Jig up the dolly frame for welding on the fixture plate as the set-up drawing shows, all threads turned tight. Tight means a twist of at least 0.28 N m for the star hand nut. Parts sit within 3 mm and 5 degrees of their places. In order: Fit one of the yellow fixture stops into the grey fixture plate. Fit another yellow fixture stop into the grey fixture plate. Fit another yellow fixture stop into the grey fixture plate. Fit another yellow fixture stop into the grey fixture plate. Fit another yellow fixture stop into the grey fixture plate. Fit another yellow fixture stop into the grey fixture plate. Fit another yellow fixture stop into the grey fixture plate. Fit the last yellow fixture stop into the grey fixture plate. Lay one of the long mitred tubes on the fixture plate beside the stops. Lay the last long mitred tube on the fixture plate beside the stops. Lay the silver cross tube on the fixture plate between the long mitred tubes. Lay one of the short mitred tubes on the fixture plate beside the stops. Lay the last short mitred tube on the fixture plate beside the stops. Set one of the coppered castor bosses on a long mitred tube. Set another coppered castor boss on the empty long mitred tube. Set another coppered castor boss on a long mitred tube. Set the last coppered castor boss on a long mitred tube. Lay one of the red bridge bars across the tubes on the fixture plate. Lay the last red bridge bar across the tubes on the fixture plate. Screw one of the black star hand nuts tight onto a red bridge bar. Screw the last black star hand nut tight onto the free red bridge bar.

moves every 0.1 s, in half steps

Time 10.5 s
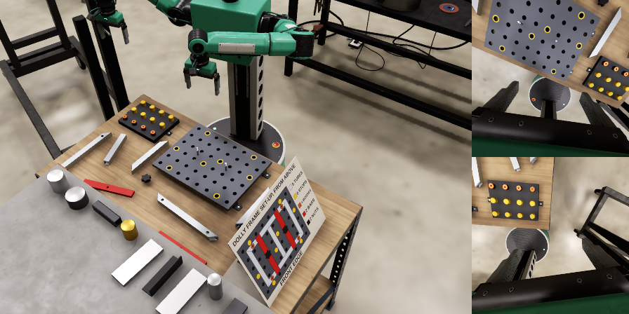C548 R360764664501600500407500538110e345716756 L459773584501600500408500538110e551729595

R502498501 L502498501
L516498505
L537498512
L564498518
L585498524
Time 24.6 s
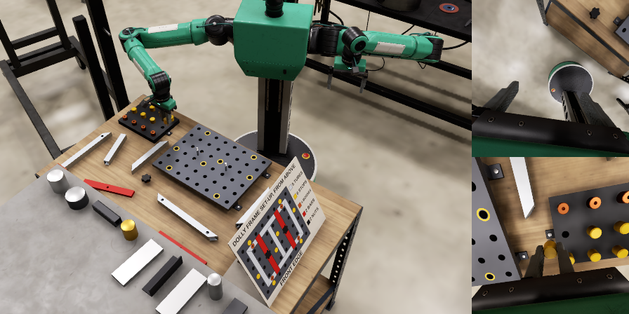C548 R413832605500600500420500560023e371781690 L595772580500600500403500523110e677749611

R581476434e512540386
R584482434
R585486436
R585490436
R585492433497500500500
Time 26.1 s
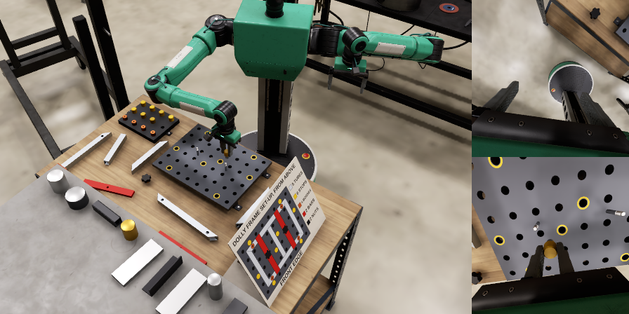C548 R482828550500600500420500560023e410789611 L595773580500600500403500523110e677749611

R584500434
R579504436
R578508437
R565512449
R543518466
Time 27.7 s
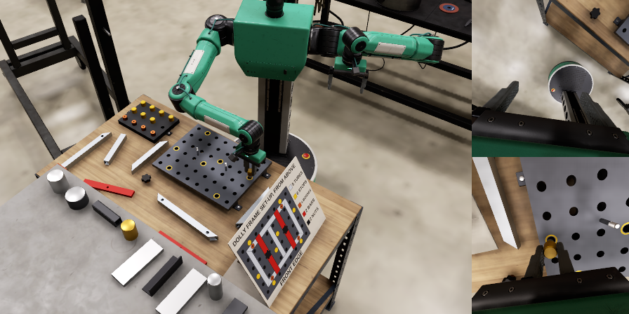C548 R502836531500600500420500560023e436789597 L596773580500600500403500523110e677749611

R493514501
R497516503
R500520503
R500524503
R499514501
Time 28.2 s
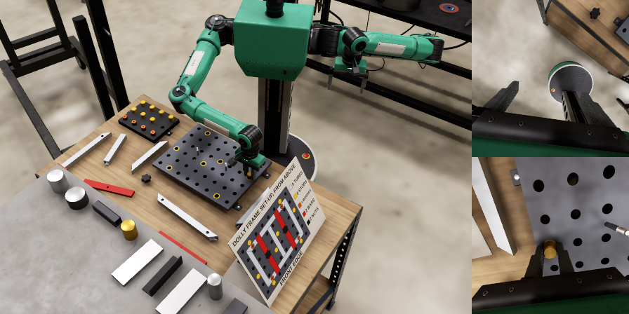C548 R502841531500600500420500560023e436792597 L595773580500600500403500523110e677749611

hold
hold
R500500503500500500515
hold
hold
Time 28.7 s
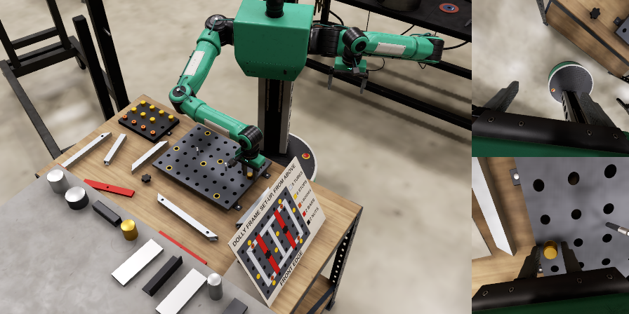C548 R502842531500600500420500560038e436792597 L596773580500600500403500523110e677749611

hold
R496484504
R494464505
R478454520
R451460542
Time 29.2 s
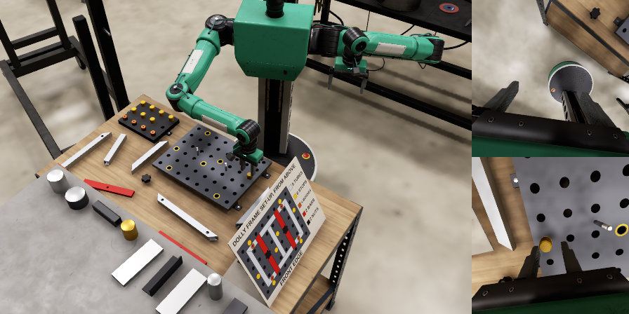C548 R499835534500600500420500560038e434789598 L596773580500600500403500523110e677749611

R429472559500500500504e423504538
R419484566
R419494569
R418500570
R416500571
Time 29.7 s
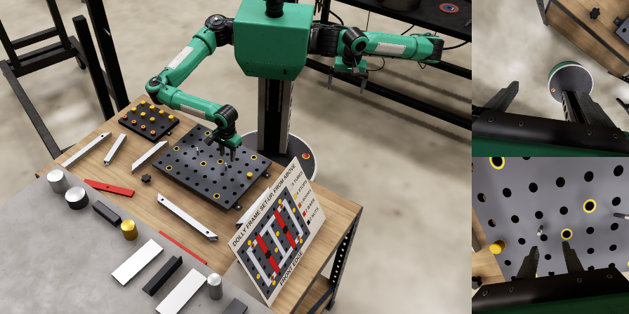C548 R478832551500600499420500560042e411790611 L596773580500600500403500523110e677749612

R416500571
R416500571
R415500570
R415500570
R418500570
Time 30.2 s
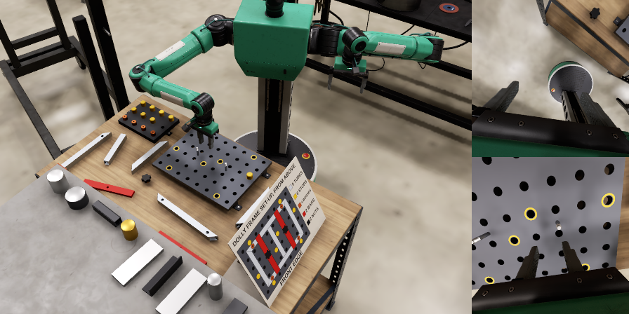C548 R455832570500600499420500560042e391790632 L595772580500600500403500523110e677749612

R418500570
R416498569
R419498569501500499500
R418500570
R418500570
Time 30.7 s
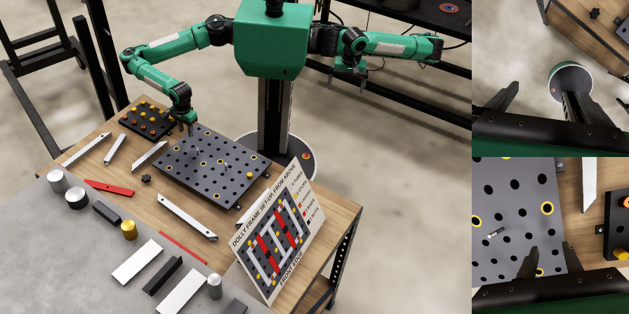C548 R433832588500600499420501560042e377786658 L595772580500600500403500523110e677749612

R419500569
R419500569
R418500567
R418502567
R421504567
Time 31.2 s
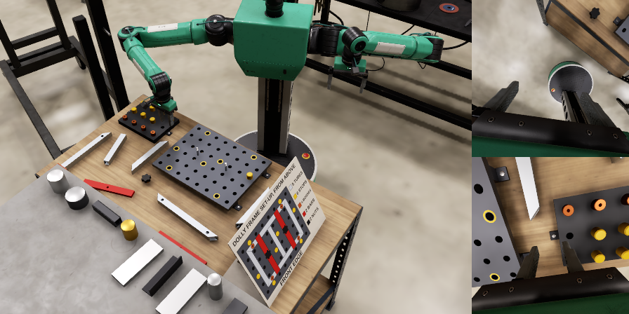C548 R410833606500600499420501560042e371778688 L595772580500600500403500523110e677749611

R421510567
R421514567500502500500
R429524559
R450536543
R472544526
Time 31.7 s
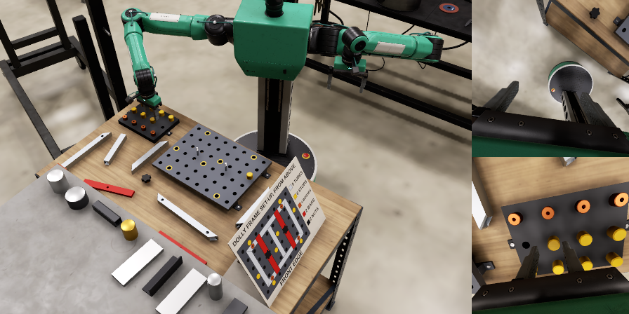C548 R392840621500600499420501560042e373769710 L595772581500600500403500523110e677749611

R490544509
R499532501
hold
R503500503
hold
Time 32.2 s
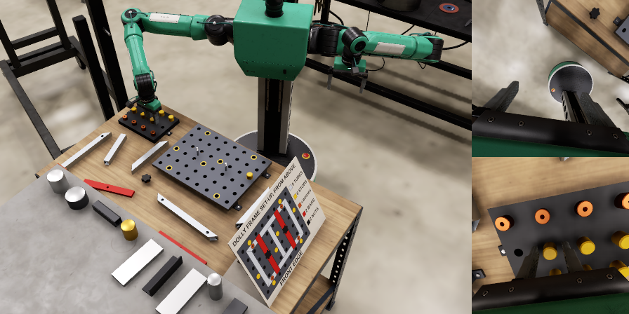C548 R392845622500600499420500560042e373769710 L595772580500600500403500523110e677749611

hold
R500498500500500500460
R500498500500500500460
R501498501500500500460
R500498503500500500476
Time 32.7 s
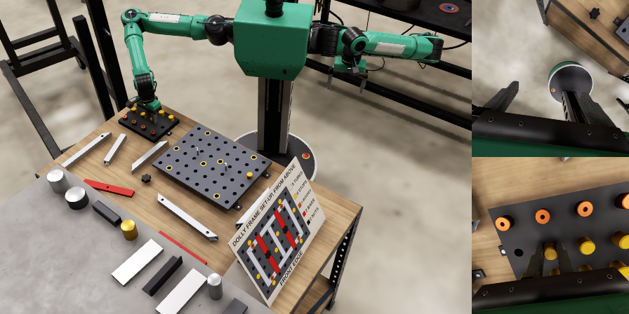C548 R392845621500600499420501560023e373769710 L595772580500600500403500523110e677749611

hold
hold
R500486503
R500464503
R512452486
R532452458501500501500
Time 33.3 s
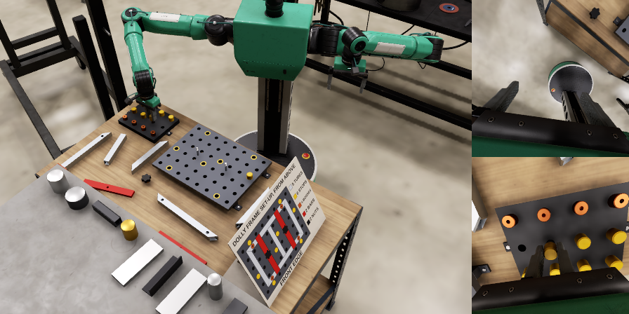C548 R392839620500600499420501560023e373769710 L595772580500600500403500523110e677749611

R548464431
R557476418
R560484415e495542394
R562488414e501534391
R562490414e508532390
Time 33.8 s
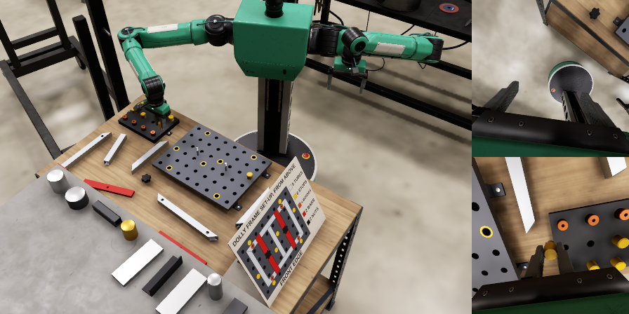C548 R407834599500600500420500561023e371779684 L595772580500600500403500523110e677749611

R560492415499500501500
R562494414
R562496414
R560496415
R560496415
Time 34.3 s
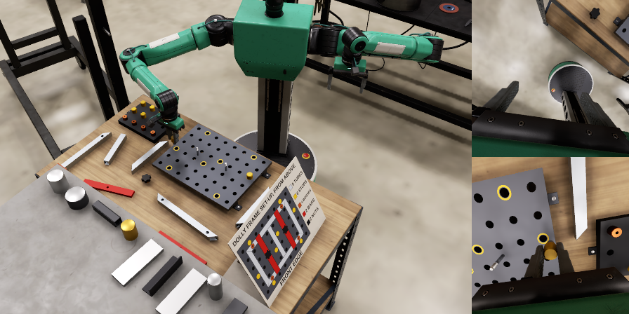C548 R424833575500600501420500561023e378787655 L595772580500600500403500523110e677749611

R560496415
R560496415
R560498415
R559498416
R557496418
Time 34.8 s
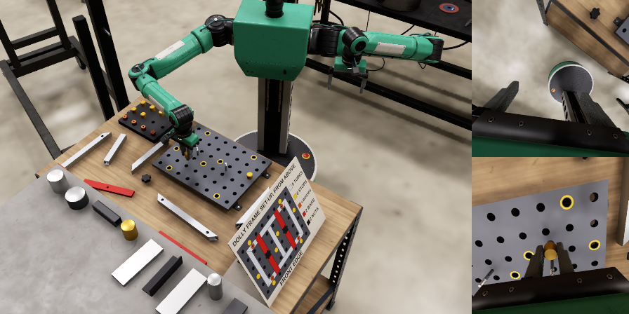C548 R440833551500600501420500561023e392789630 L595772580500600500403500523110e677749611

R556496419
R556496419
R556498419
R556498419
R554500420
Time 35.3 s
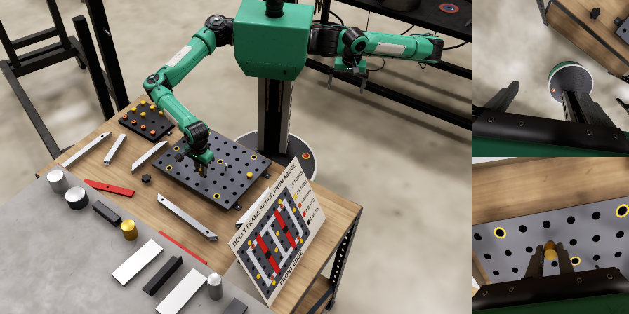C548 R455833529500600501420499560023e412788610 L595773580500600500403500523110e677749612

R554500420
R552500420
R544504433
R532508452
R515508475496500501500
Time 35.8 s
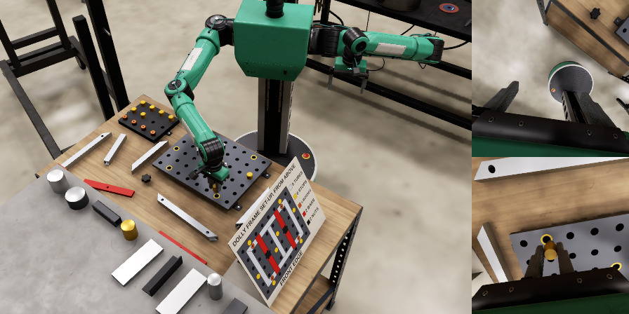C548 R469835510500600501420499560023e435784597 L596773580500600500403500523110e677749612

R503504492
hold
hold
hold
hold
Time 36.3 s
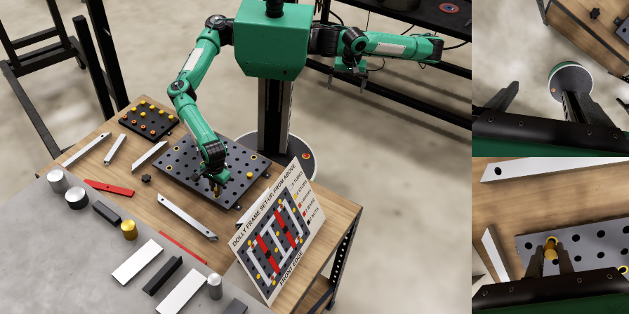C548 R469836509500600499420500560023e436784596 L595773580500600500403500523110e677749612

R497498503
hold
R496496504
hold
hold
R500498503
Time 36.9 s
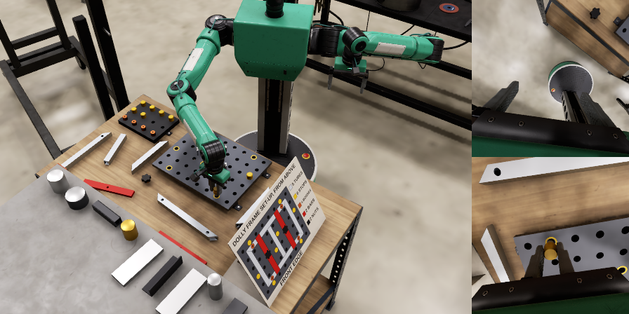C548 R469835509500600500420500561023e436784596 L596773580500600500403500523110e677749612

R500500503
R498506504
R498516507
R498524507
R498528504
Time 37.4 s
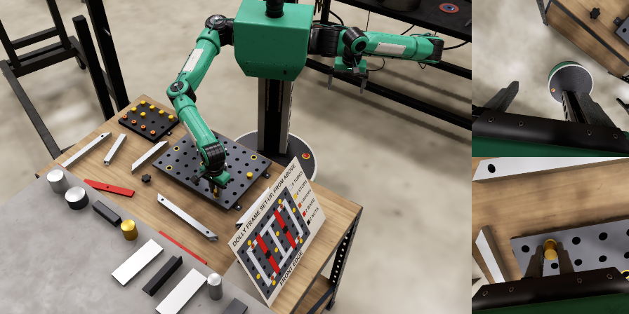C548 R469840509499600499420500561023e435786597 L595773580500600500403500523110e677749612

R500518503501500499500
hold
hold
R500498503500500500515
hold
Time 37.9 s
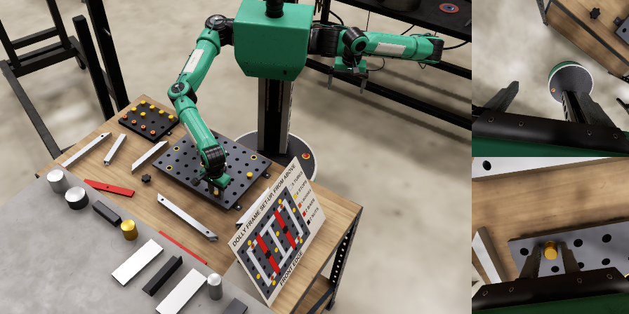C548 R469842509500600500420500561038e436787596 L595773580500600500403500523110e677749612

R498498504
hold
R497494503
R497474506
R495454513
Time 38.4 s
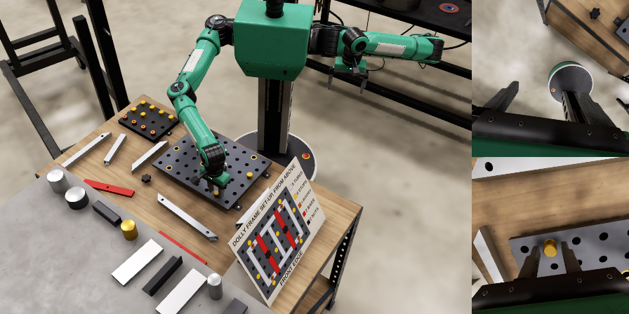C548 R469838510500600500420500561038e436786596 L596773580500600500403500523110e677749612

R481444539
R467446568
R457460589
R452472598499500499504
R452484601
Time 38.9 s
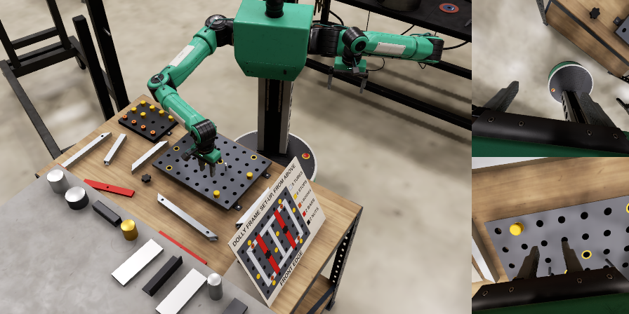C548 R459827529500600499420501560042e415784607 L595772580500600500403500523110e677749612

R452488601501500499500
R452492601e428518569
R452496601e433514569
R452498601
R450500603
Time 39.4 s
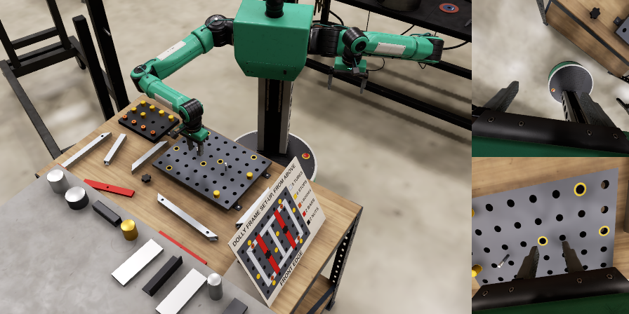C548 R447826555500600499420501561042e394787627 L595773580500600500403500523110e677749612

R452500601
R453500600503500500500
R452500601
R452500601
R453502600
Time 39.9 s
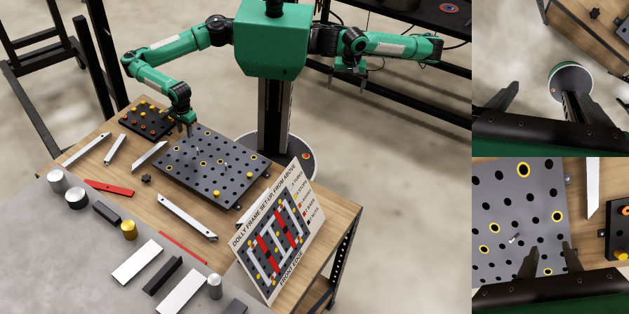C548 R434826582500600499420500560042e379786652 L595772580500600500403500523110e677749612

R452502598
R452504598
R453508600
R455512599501500499500
R455516596
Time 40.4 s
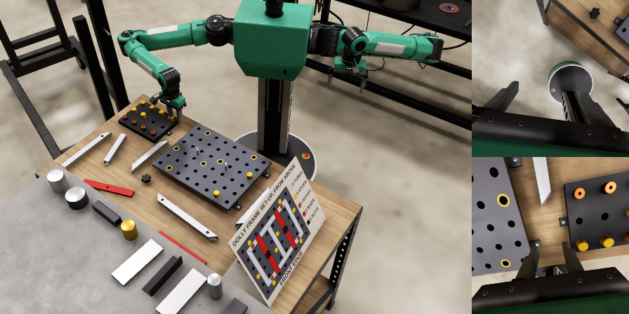C548 R421828608500600499420500561042e371780683 L595772580500600500403500523110e677749611

R458526593
R461538587
R470550565
R481556539
R494552517
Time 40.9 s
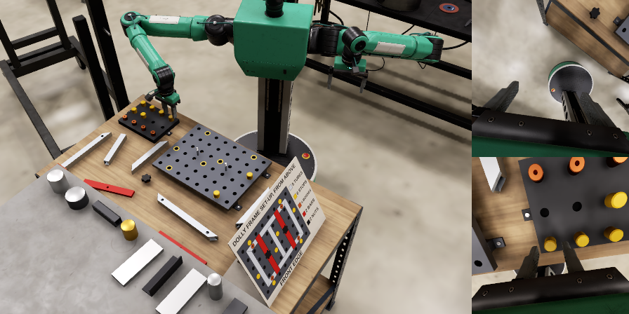C548 R413841625500600500420500560042e372771707 L595772580500600500403500523110e677749611

R500544506
R501524501
hold
hold
hold
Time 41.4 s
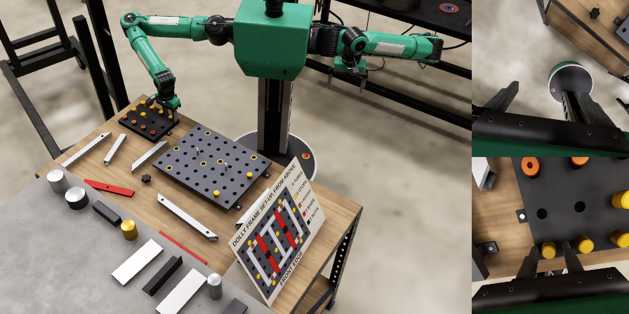C548 R413845625500600500420500560042e372772706 L595772580500600500403500523110e677749611

hold
R501498499
hold
R503498500
hold
hold
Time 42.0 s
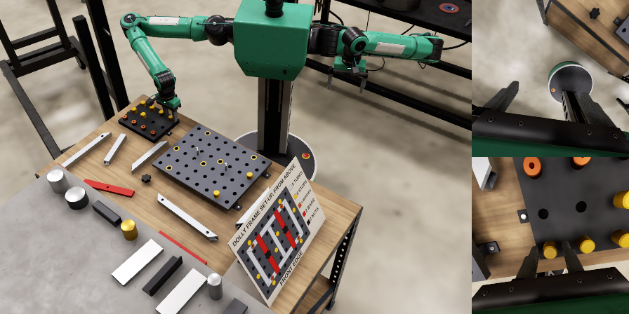C548 R413845624500600500420500560042e372772706 L595772580500600500403500523110e677749611

hold
R501498501500500500460
R501498501500500500460
R500498500500500500464
hold
R500486503
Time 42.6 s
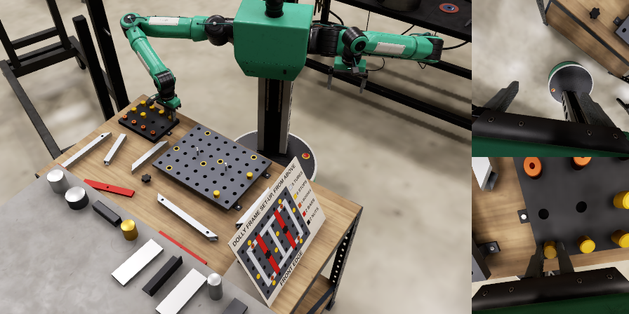C548 R413845624500600500420500560023e372772706 L595772580500600500403500523110e677749611

R500462503
R516446491
R545446472
R570456455
R583472443e495548385
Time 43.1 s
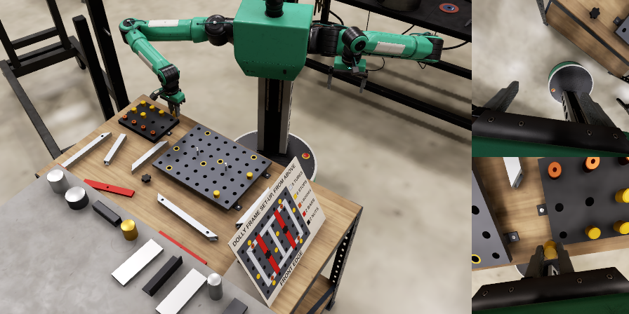C548 R422834619500600500420500561023e371776696 L595772581500600500403500523110e677749611

R588484439e504544371
R590490439
R593494439
R593498439
R592498437
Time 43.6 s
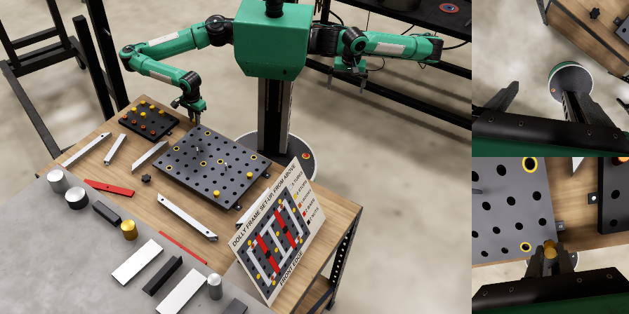C548 R446832601500600500420500561023e376788661 L595772580500600500403500523110e677749611

R592498440
R592498440
R589496440
R589496440
R590498439e566488407
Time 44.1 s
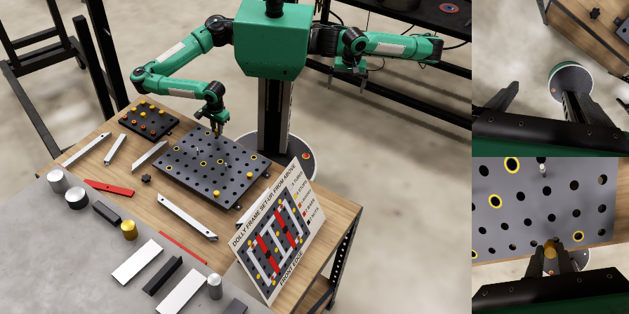C548 R471832584500600501420499561023e393794630 L595772580500600500403500523110e677749611

R590498439e566470412
R589496440497500500500e573480420
R585498444
R570498452
R561498457
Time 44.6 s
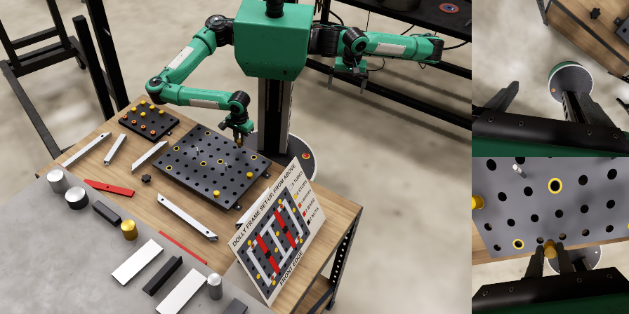C548 R494832568500600500420499561023e413790610 L596773580500600500403500523110e677749611

R558498460
R551504464
R542510472
R526510484
R509504495
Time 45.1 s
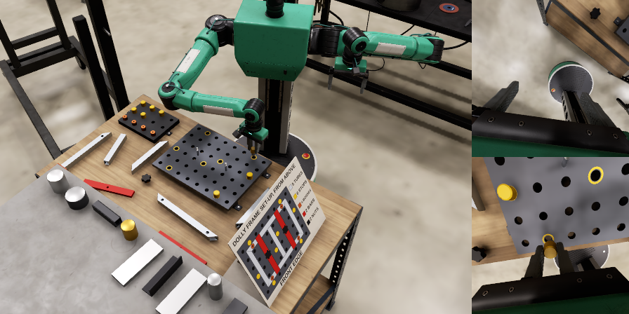C548 R507834559500600500420500561023e425791602 L596773580500600500403500523110e677749611

hold
hold
hold
hold
hold
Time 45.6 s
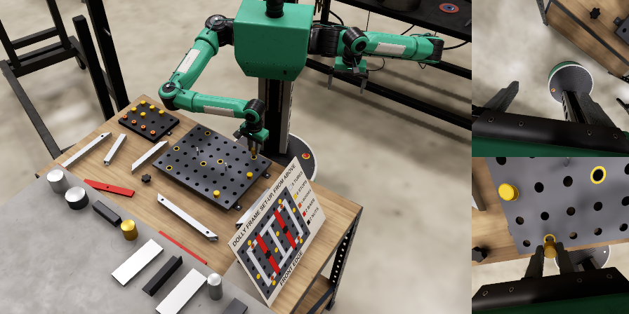C548 R507834559500600500420500561023e425791602 L596773580500600500403500523110e677749611

R496498504
hold
hold
hold
R500504500
R500512497
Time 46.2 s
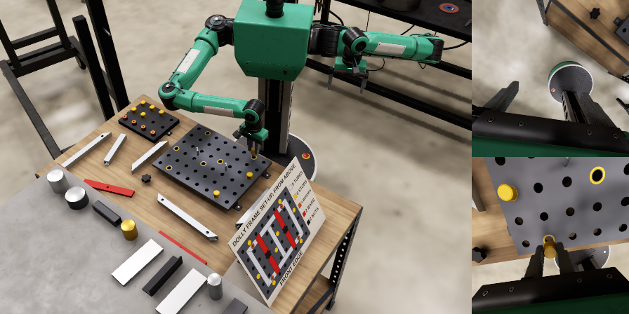C548 R507834559500600500420500561023e425791602 L596773580500600500403500523110e677749611

R501516499
R500518500
R499522501
R497524503
R498514504
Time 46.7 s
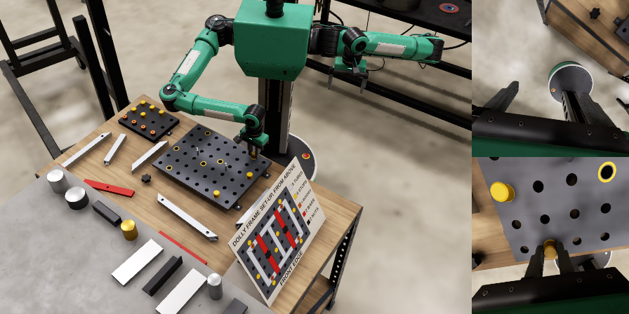C548 R507841559500600500420500561023e426794603 L596773580500600500403500523110e677749611

hold
hold
R500500503500500500515
hold
hold
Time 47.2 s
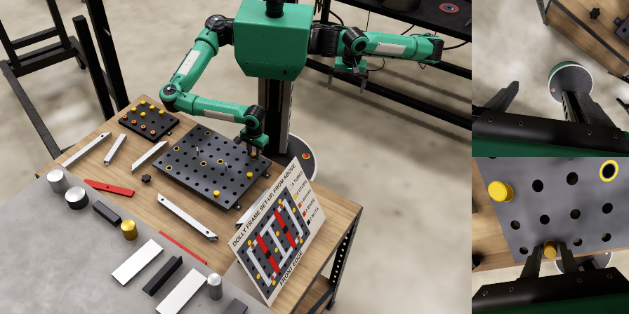C548 R507841559500600500420500561038e426794603 L596773580500600500403500523110e677749611

R499500501
R497486503
R494464505
R477454519
R446460539
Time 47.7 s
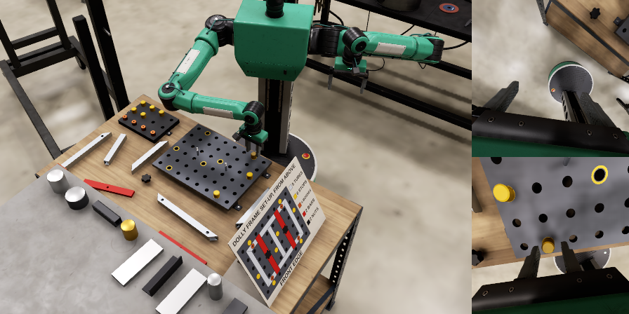C548 R505836560500600500420500561038e423791603 L596773580500600500403500523110e677749611

R425472555500500500504
R415484561
R414492563
R414496563
R414498563
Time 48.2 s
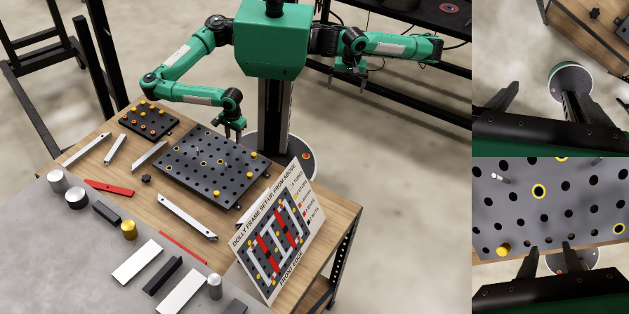C548 R483831575500600499420501561042e402790618 L595772580500600500403500523110e677749612

R412500564
R414500563
R414500563
R415498561
R414500563
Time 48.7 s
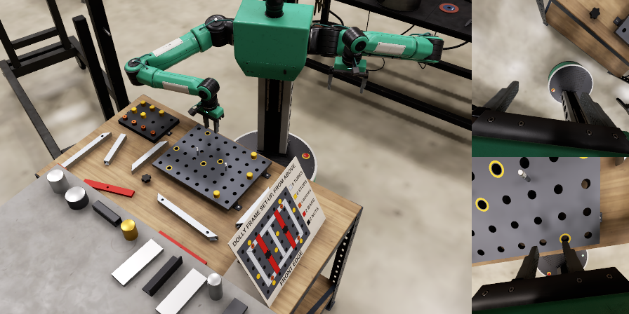C548 R460831592500600499420500561042e383787643 L595772580500600500403500523110e677749611

R414500563
R414500563
R417500563501500499500
R415500561
R415500561
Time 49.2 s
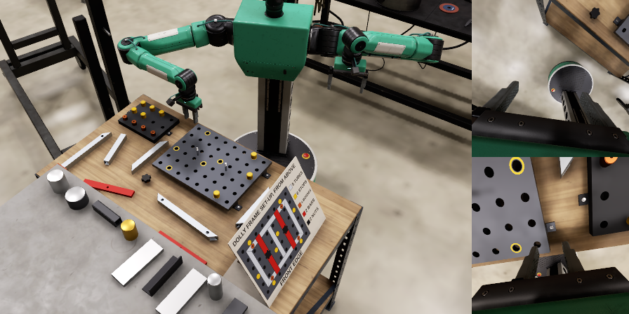C548 R437832608501600499420501561042e372781675 L595772580500600500403500523110e677749611

R415502561
R418504562
R417506560
R415510561
R417516560
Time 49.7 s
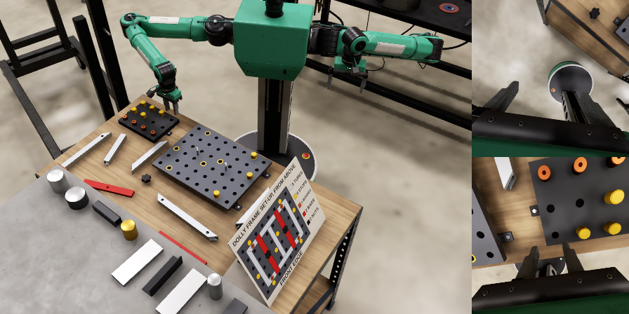C548 R414833625500600499420501560042e372770708 L595772580500600500403500523110e677749611

R428526552
R449536539
R469542523
R487542509
R499530501
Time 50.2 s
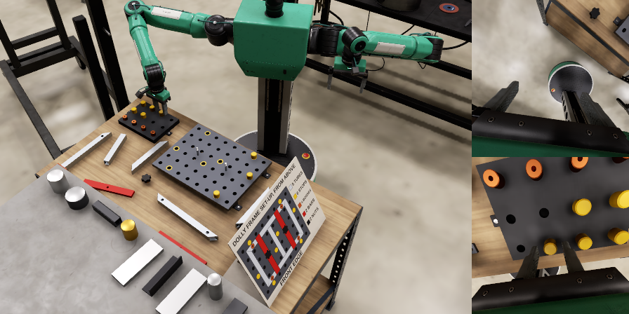C548 R401843634500600500420500560042e376764720 L595772580500600500403500523110e677749611

R503512500
hold
hold
hold
hold
R503498500
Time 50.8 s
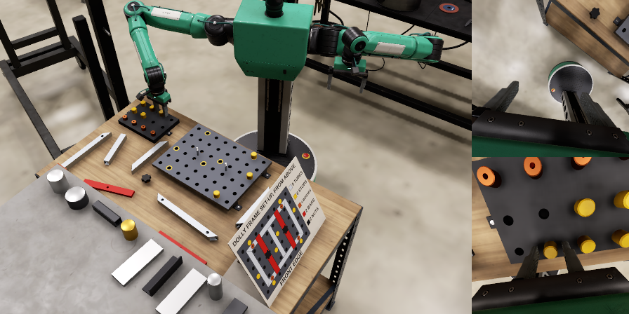C548 R401845633500600500420500561042e375764719 L595772580500600500403500523110e677749611

hold
hold
hold
R501498501500500500460
R501498501500500500460
R501498501500500500470
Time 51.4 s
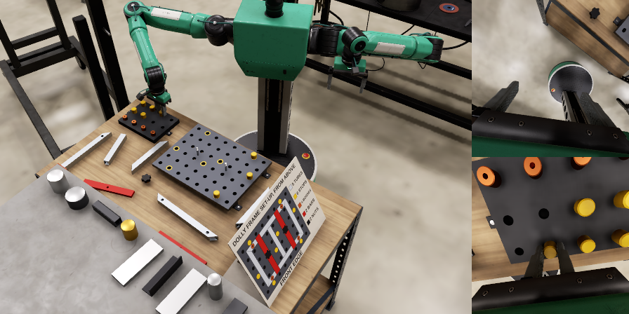C548 R401845633500600500420500561023e375765719 L595772580500600500403500523110e677749611

R503500500
R503486500
R503464500
R513446488
R534442463
